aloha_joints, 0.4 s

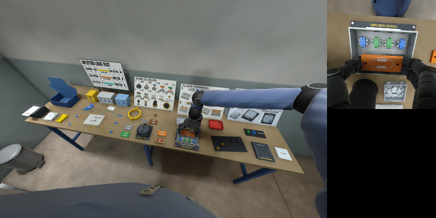R joints 84 23 -110 107 -70 -11 76, 631 -23 61, -2 1 -100, -12 99 1, 108, tips 0 -65 177, 15 65 178, -15 65 178. Torso joints 885. Base. Camera 133 21 849, 64 22 -74, 32 -95 0
[1.463, 0.399, -1.923, 1.873, -1.220, -0.197, 1.331, 0.71, 0.000, -0.065, 0.177, 0.015, 0.065, 0.178, -0.015, 0.065, 0.178, 0.885, 0.000, 0.000, 0.000]

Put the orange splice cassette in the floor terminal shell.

[1.467, 0.400, -1.920, 1.879, -1.226, -0.193, 1.336, 0.75, 0.000, -0.069, 0.177, 0.015, 0.069, 0.178, -0.015, 0.069, 0.178, 0.885, 0.000, 0.000, 0.000]
